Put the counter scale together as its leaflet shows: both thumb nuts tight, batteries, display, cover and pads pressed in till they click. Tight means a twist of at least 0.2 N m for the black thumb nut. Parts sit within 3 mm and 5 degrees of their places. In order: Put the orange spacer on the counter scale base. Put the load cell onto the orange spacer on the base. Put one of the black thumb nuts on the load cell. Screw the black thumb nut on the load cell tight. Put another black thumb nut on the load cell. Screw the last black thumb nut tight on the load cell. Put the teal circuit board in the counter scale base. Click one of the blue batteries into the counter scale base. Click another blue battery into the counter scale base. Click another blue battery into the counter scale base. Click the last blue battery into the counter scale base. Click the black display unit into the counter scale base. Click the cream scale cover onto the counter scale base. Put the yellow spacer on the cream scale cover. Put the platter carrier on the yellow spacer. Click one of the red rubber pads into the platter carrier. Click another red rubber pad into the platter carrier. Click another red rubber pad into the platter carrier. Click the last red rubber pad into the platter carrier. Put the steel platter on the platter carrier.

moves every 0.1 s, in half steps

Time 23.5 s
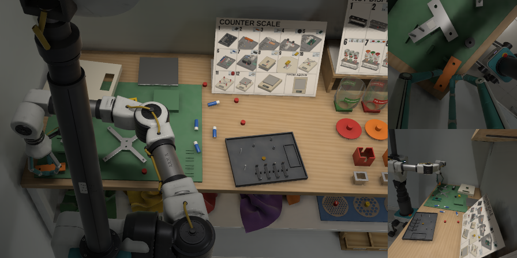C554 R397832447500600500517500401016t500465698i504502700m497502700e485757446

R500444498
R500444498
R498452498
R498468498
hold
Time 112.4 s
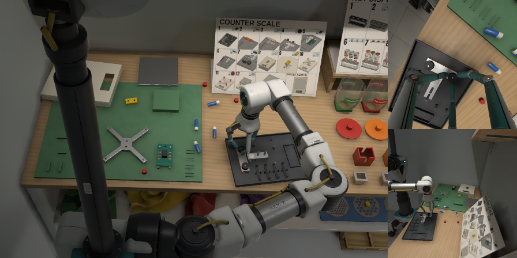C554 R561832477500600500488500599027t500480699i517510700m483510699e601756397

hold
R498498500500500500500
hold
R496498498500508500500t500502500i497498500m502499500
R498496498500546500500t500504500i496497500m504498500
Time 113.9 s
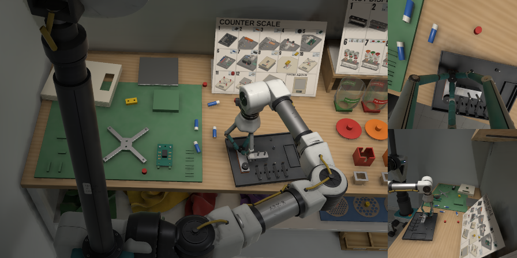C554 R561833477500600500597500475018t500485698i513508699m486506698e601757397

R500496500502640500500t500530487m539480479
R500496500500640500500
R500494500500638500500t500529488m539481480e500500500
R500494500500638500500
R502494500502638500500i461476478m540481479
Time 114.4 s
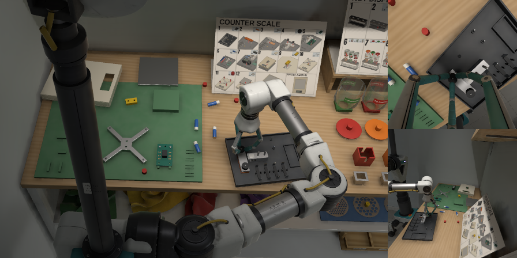C554 R561833477500600500527500404018t500485697i513508699m487507698e601757397

R502496498502640500500
R500494498500640500500e500498500
R500494498500638500500
R500494498500638500500
R500494498500638500500
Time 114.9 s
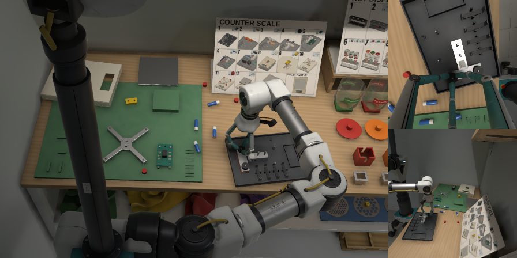C554 R561833477500600500439500421018t500485697i514508699m487507698e601757397

R500494498500638500500
R500494498500638500500
R501494496500638500500e500496502
R501494496500640500500i459478478
R499494496500640500500
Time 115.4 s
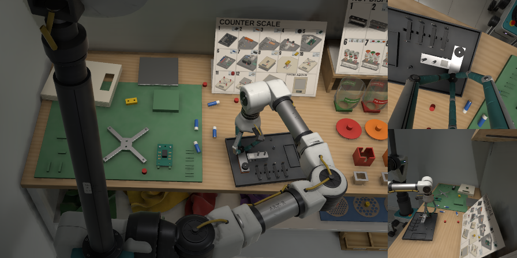C554 R561833477500600500403500523018t500485697i514508699m487508698e601757397

R498494498500638500500
R498494498500630500500
R498494498500592500500
R498494498500548498500t500525490i463480481m535483482
Rt500518494i470484487m527488488
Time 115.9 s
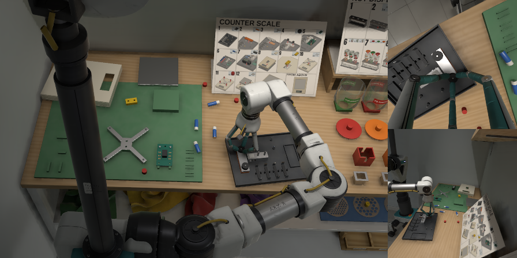C554 R562833477500600500442500581018t500485697i515508699m488508698e601758397

hold
Ri469484486
hold
hold
R496494499t500518494i470485486m526488488
R496492499
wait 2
Rt500509497i484493494m513494495
Rt500501500i500500501m500500501
Rt500499500i501500500m499501500
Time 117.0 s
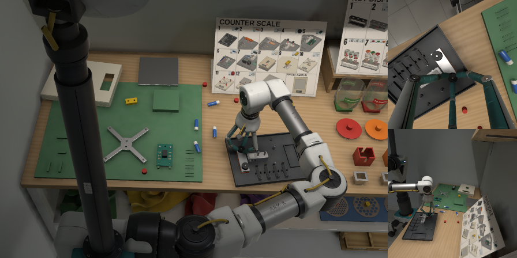C554 R561832477500600500442500582021t500483698i516508700m486509699e601758397

Rt500499500i501501500
Rm500500499
hold
R498496498500476500500t500501499
R498492498500432500500
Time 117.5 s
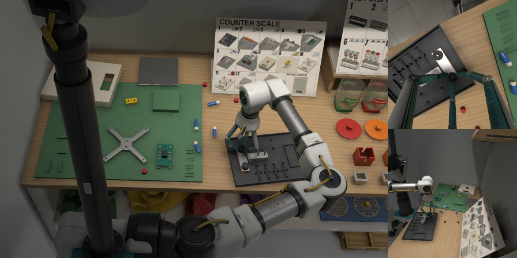C554 R561832477500600500436500577023t500482698i517509700m486509698e601758397

R498488498500392500500
R498486498500370500500e502490496
R498488498500364500500t500501500
R498490498500362500500t500500501i501501500m498501501
R498496498500362498500t500498502m497501501
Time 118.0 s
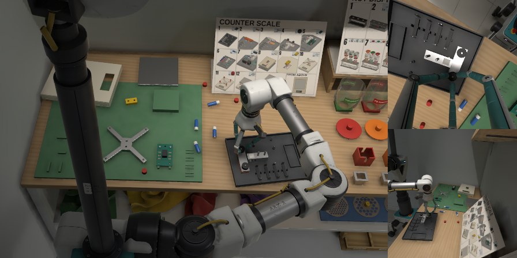C554 R561830477500600500400500491024t500483698i517510700m485509699e601756397

R498496498500362498500
R498498498500362498500t500498501
R496498498500362500500
R498498498500362500500t500499500m499501500
R498498498500362500500e500496500
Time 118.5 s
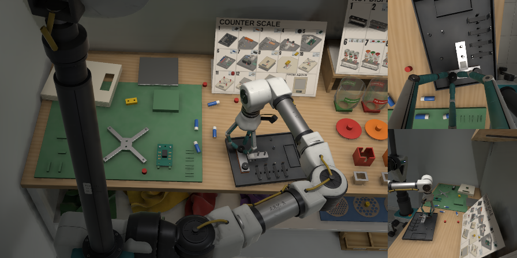C554 R561830477500600500457500410028t500480700i518510700m483510699e601757397

R498496498500362498500
R498496498500362498500
R498496498500362498500
R498496498500362500500
R498496500500362500500
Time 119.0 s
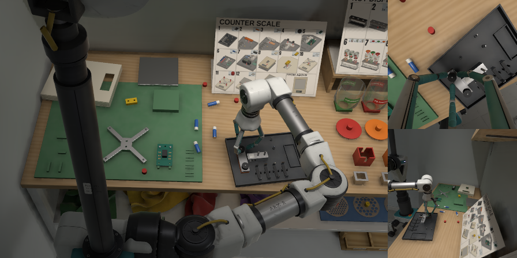C554 R561830477500600500556500417028t500480700i518510700m482511699e601757397

R498498498500362500500e500496500
R498498498500362500500
R498498498500362500500
R498496498500362500500
R498498498500362498500
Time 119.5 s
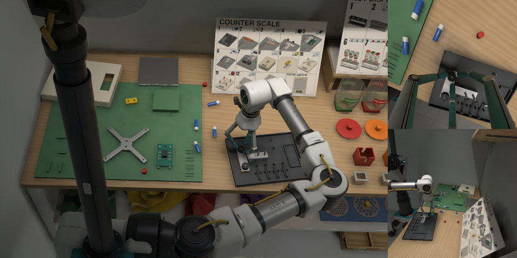C554 R561830477500600500600500507028t500480700i518510700m482511699e601756397

R498496498500362498500
R496496498500362498500
R496498499500362500500e500496502
R498502500500362500500
R498504500500362500500
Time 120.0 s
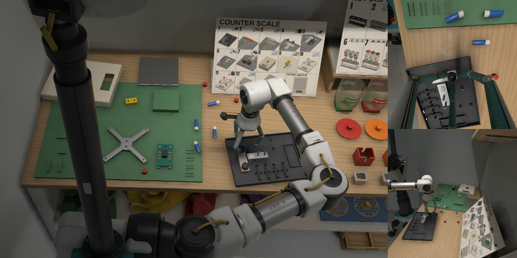C554 R561830477500600501545499589028t500480700i518510700m482511699e601756397

R498508498500362498500
R498508498500386498500
R498504498500430500500
hold
hold
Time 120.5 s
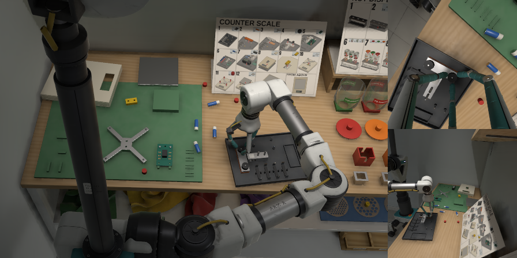C554 R561832477500600501485499599028t500480700i518510700m482511699e601757397

hold
hold
hold
hold
R498500498
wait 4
R498498498500546498500t500505500i495497500m504497500
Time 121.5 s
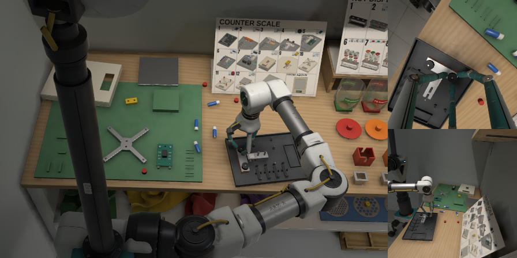C554 R561832477500600501485499599028t500480700i518510700m482511699e601757397

R498498498500592500500
R496498499500626500500t500504500m504498500e500498500
R498498500500636500500t500506498i491496497m506497498
R498498500500638500500t500515494i480490491m517490492
R498498500500638500500t500516494i479490491m518489492
